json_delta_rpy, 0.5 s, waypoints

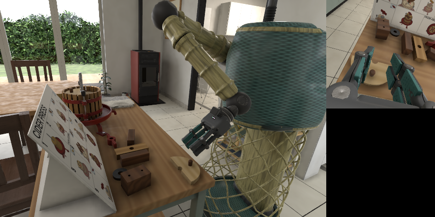R 515 277 896, 80 14 -58, 17 -98 0, 38. Camera 784 795 1239, -27 -90 -35, -96 27 4

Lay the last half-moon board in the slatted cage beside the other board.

{"arm": {"position": {"x": -7.1, "y": 7.8, "z": -14.6}, "rotation": {"roll": 0.1, "pitch": 0.0, "yaw": 0.0}}}
